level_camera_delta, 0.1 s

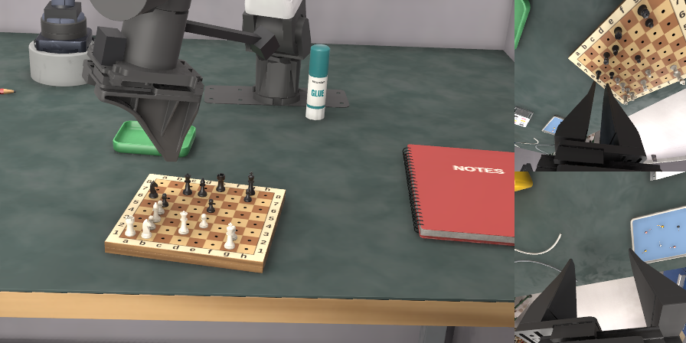R -536 304 769, 1 100 3, 100 -2 0, 75. L -72 356 789, -20 98 -4, 44 5 -90, 14. Camera 423, 2 43 90, 100 -5 0

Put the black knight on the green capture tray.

L493504501497515503500
